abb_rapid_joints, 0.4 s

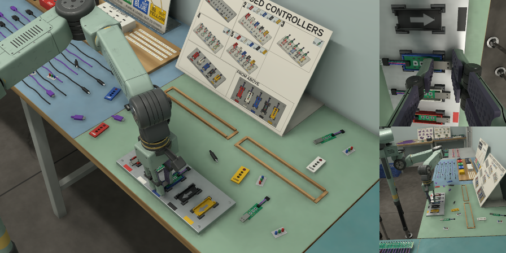R joints 15 101 90 117 86 86 -18, 367 -426 37, 8 -4 -100, -91 41 -8, 24. Torso joints 605. Base. Camera -364 -806 1006, 66 28 -69, 39 -92 0
MoveAbsJ [14.8,100.5,90.5,117.0,85.5,86.1,-17.6], vmax, fine, tool0;
g_MoveTo 24.0;
Set_torso [604.7];
Set_base [0.0,0.0,0.0];

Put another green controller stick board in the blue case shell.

MoveAbsJ [15.0,100.3,90.8,116.9,85.7,86.0,-17.7], vmax, fine, tool0;
g_MoveTo 39.0;
Set_base [-0.1,0.3,0.0];
